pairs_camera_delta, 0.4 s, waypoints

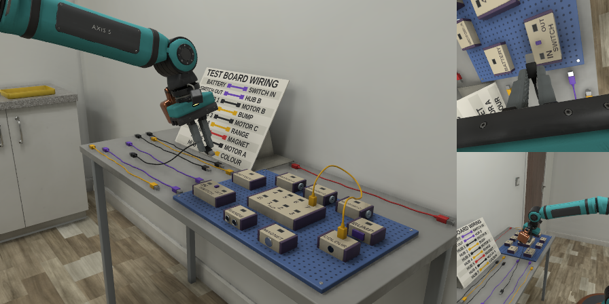R -58 -18 1014, 30 91 29, -79 41 -45, 14. Camera 1199, 0 -95 -31

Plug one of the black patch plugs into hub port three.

position x=+104 y=+35 z=-127 rotation rx=+21.1 ry=+7.0 rz=-0.1 grip=-14
